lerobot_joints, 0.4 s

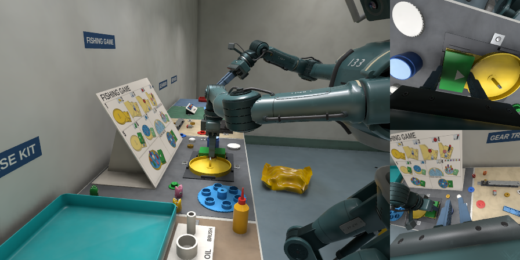R joints 84 66 -67 113 -98 61 17, 532 -225 243, 62 39 -68, 53 -85 -1, 17. L joints 79 2 -86 67 -103 89 -101, 503 -44 27, 2 0 -100, -24 97 0, 57. Torso joints 310. Base. Camera 253 786 374, 34 -89 -30, -93 -36 1
{"right_j1.pos": 83.7, "right_j2.pos": 65.8, "right_j3.pos": -67.1, "right_j4.pos": 112.9, "right_j5.pos": -98.2, "right_j6.pos": 61.1, "right_j7.pos": 17.0, "right_grip.pos": 15, "left_j1.pos": 78.8, "left_j2.pos": 1.7, "left_j3.pos": -85.9, "left_j4.pos": 66.8, "left_j5.pos": -102.6, "left_j6.pos": 88.7, "left_j7.pos": -101.2, "left_grip.pos": 52, "t1.pos": 310.4, "forward.pos": 0.0, "left.pos": 0.0, "turn_left.pos": 0.0}

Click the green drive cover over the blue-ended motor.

{"right_j1.pos": 83.7, "right_j2.pos": 65.7, "right_j3.pos": -67.1, "right_j4.pos": 112.9, "right_j5.pos": -98.2, "right_j6.pos": 61.1, "right_j7.pos": 17.0, "right_grip.pos": 15, "left_j1.pos": 78.7, "left_j2.pos": 1.6, "left_j3.pos": -86.0, "left_j4.pos": 66.6, "left_j5.pos": -102.5, "left_j6.pos": 88.7, "left_j7.pos": -101.6, "left_grip.pos": 66, "t1.pos": 310.4, "forward.pos": 0.0, "left.pos": 0.0, "turn_left.pos": 0.0}
